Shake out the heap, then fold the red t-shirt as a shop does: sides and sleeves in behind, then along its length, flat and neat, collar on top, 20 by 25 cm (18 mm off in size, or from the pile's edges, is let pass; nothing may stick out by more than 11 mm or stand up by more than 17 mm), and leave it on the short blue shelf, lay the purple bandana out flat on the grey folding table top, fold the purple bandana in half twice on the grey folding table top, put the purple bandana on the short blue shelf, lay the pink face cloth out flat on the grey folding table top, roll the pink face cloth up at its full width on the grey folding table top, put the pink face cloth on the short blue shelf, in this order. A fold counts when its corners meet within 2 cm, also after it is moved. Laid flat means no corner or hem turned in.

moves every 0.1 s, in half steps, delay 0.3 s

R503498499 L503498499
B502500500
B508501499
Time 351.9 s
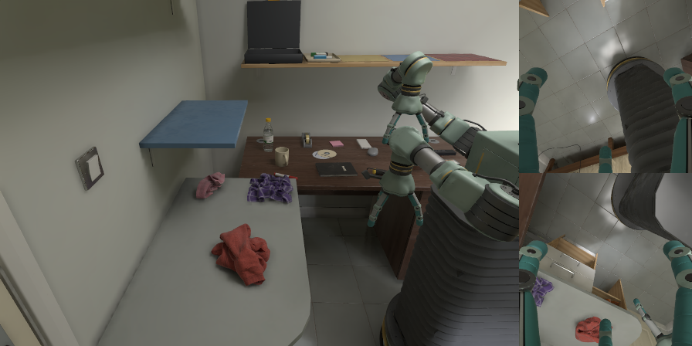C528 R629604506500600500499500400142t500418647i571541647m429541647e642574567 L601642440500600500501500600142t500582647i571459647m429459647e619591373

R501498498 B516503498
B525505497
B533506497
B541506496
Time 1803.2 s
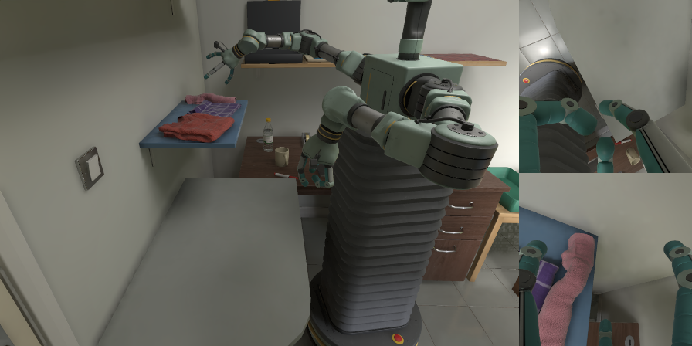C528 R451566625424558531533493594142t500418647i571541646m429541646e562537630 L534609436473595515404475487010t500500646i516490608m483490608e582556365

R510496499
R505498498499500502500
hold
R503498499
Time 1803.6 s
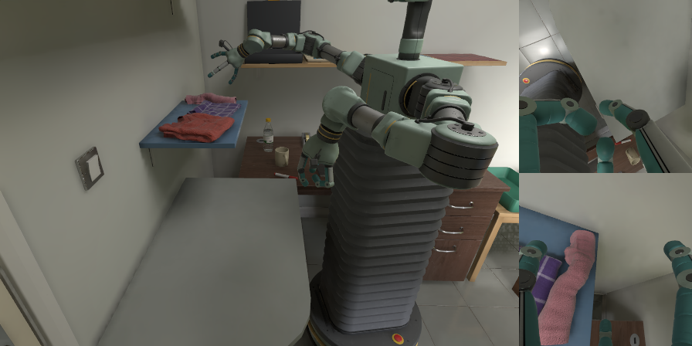C528 R455566625424557529534497594142t500418647i571541646m429541646e566538633 L534609436473595515404475487010t500500646i516490608m483490608e582556365

hold
R510496494501502498500
R525496488498506495500e500482496
R544494478497510489500e503474495
R563494468493516483500e503472495
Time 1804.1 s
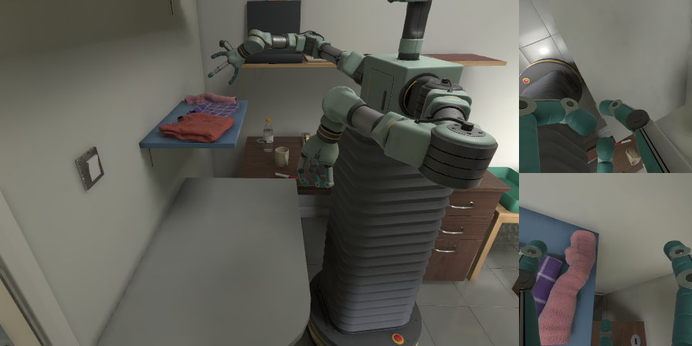C528 R455566625423557529534497594142t500418647i571541646m429541646e566539633 L534609436473595515404475487010t500500646i516490608m483490608e582556365

R577494460492520477500e500470491
R582496454491522475500
R581498451491522475500
R578500449491522475500
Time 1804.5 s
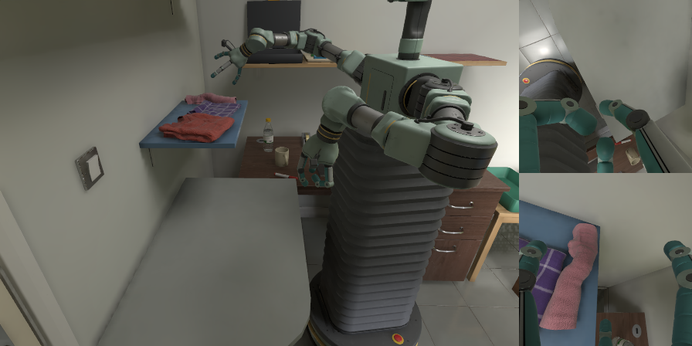C528 R461566622428561532538497592142t500418647i571541646m429541646e568536633 L534609436473595515404475487010t500500646i516490608m483490608e582556365

R575500450491522475500
R572500448491522475500
R571500445490522476500
R572502439489522478500
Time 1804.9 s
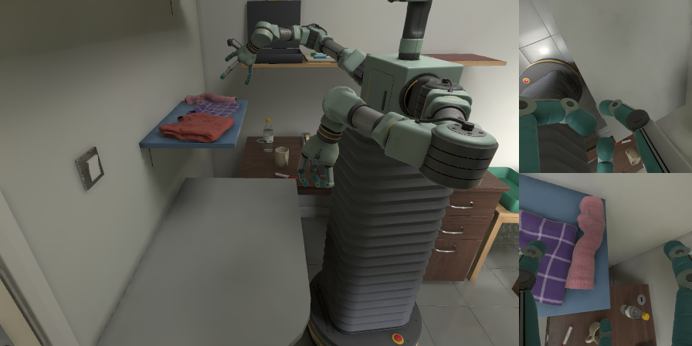C528 R474566614441572537549496587142t500418647i571541646m429541646e568531632 L534609436473595515404475487010t500500646i516490608m483490608e582556365

R572508435487522482500
R571512432488522484500
R569516428488522484500
R567520427488522484500
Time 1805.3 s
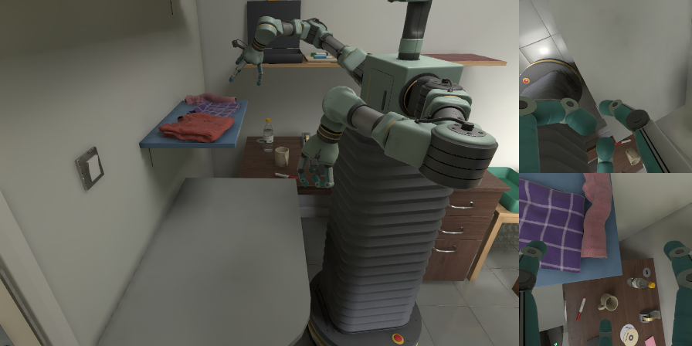C528 R486567605457581539559493581142t500418647i571541646m429541646e566525628 L534609436473595515404475487010t500500646i516490608m483490608e582556365

R564524425488522484500
R562528424487522486500
R558532422487522486500
R554534422487522486500
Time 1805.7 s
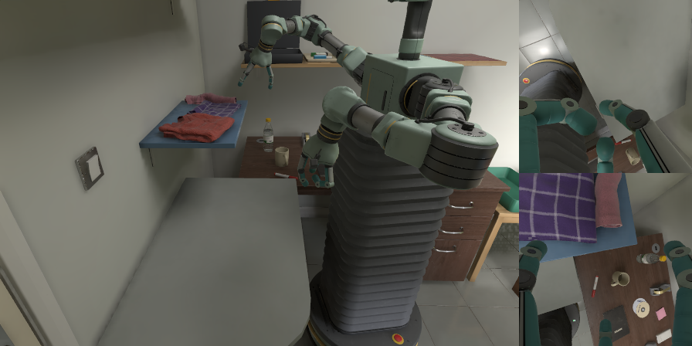C528 R498570593469587538568493573142t500418647i571541646m429541646e563521624 L534609436473595515404475487010t500500646i516490608m483490608e582556365

R548538421487522486500
R541542420489522487500
R539548421490522490500
R536554422493520492500
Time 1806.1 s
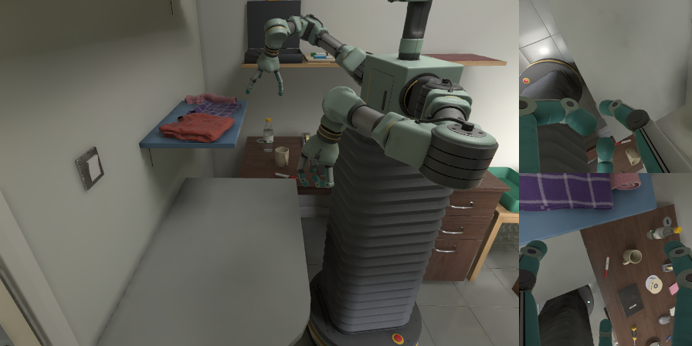C528 R508576580481592534576492564142t500418647i571541646m429541646e557521620 L534609436473595515404475487010t500500646i516490608m483490608e582556365

R532558424494518494500
R529564427495518497500
R526568432495518497500
R522572435495516497500
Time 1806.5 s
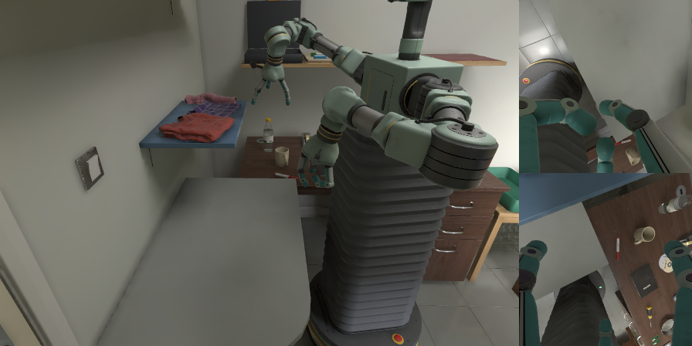C528 R515584567491595531583490554142t500418647i571541646m429541646e548524613 L534609436473595515404475487010t500500646i516490608m483490608e582556365

R518574437495516497500
R514576437494516499500
R512572445494514499500
R508560456496512498500
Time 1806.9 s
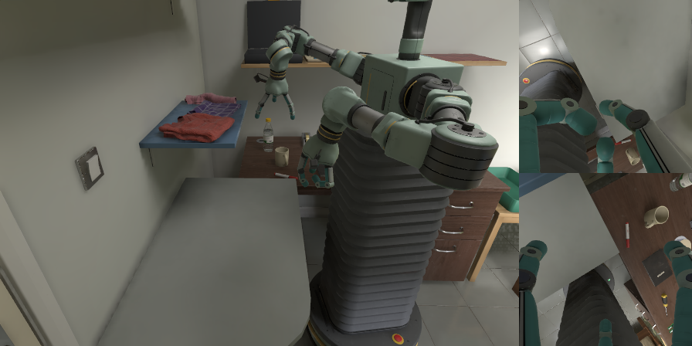C528 R519595554496595529588490546142t500418647i571541646m429541646e538532605 L534609436473595515404475487010t500500646i516490608m483490608e582556365

R505540471498508499500
R503520486
hold
hold
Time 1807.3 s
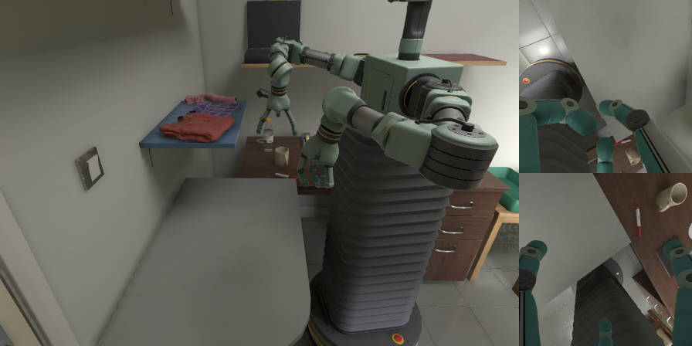C528 R520608544500596527592490538142t500418647i571541646m429541646e531541598 L534609435473595515404475487010t500500646i516490608m483490608e582556365

hold
hold
R501498503
R498500504
hold
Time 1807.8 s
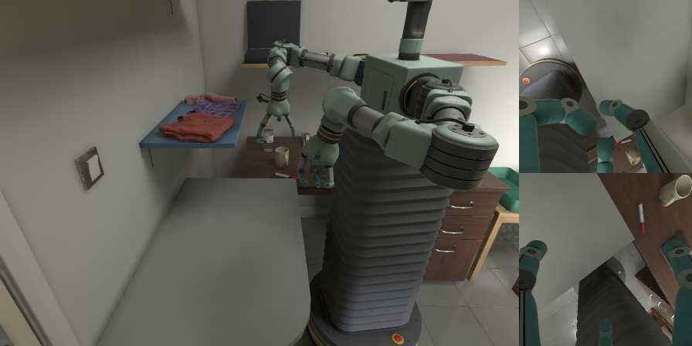C528 R521611542500596527593489536142t500418647i571541646m429541646e530543596 L534609436473595515404475487010t500500646i516490608m483490608e583556365

hold
hold
hold
Lt500510504i503499509m498499509
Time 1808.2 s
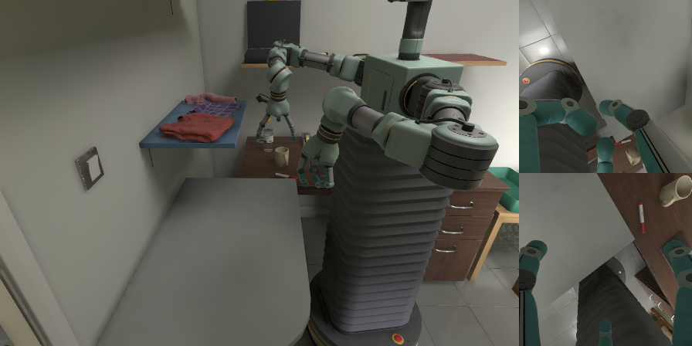C528 R520611543500596527593489536142t500418647i571541646m429541646e530544596 L534609435473595515404475487010t500500646i516490608m483490608e583556365

Lt500533508i516491529m485492529
Lt500563505i538478538m462478538
Lt500568496i546474527m455474527
Li538478509m462478509
Lt500523493
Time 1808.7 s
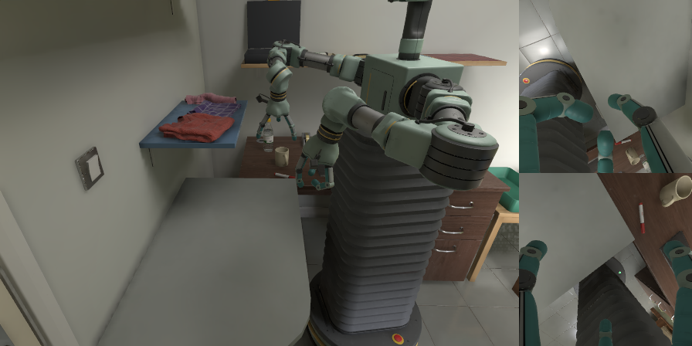C528 R520611543500596527593489536142t500418647i571541646m429541646e530544596 L534609436473595515404475487036t500522653i525486629m475486629e583556365

Li509495498m491495498
hold
hold
Li501499500
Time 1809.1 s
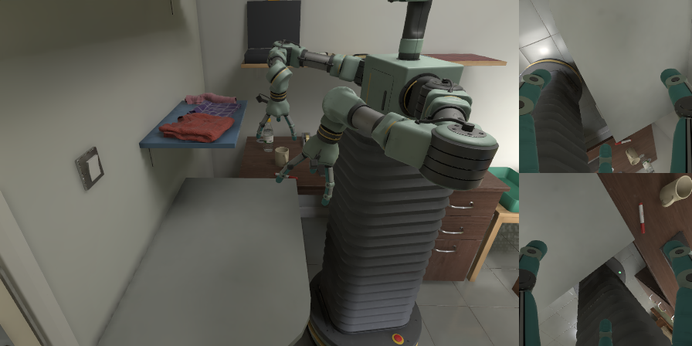C528 R520611543500596527593489536142t500418647i571541646m429541646e530544596 L534609436473595515404475487142t500580647i569461647m431460647e582556365

hold
hold
hold
hold
hold
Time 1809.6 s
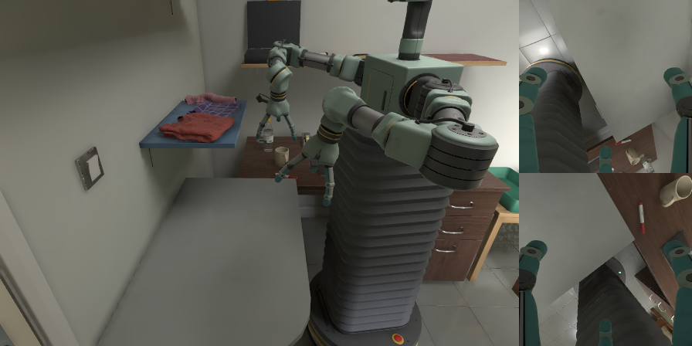C528 R520611543500596527593489536142t500418647i571541646m429541646e530544596 L534609436473595515404475487142t500582647i571459646m429459646e583556365

hold
hold
hold
hold
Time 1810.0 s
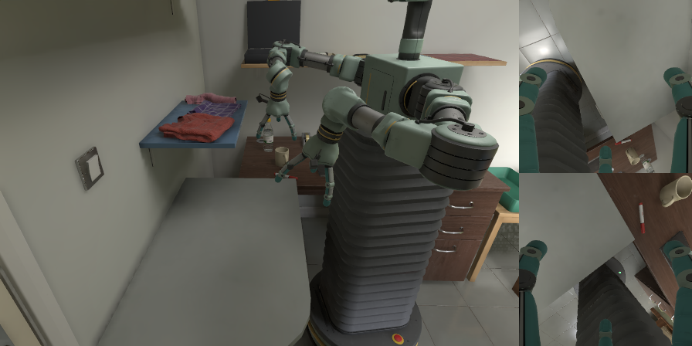C528 R520611543500596527593489536142t500418647i571541646m429541646e530544596 L534609436473595515404475487142t500582647i571459646m429459646e583556365

done
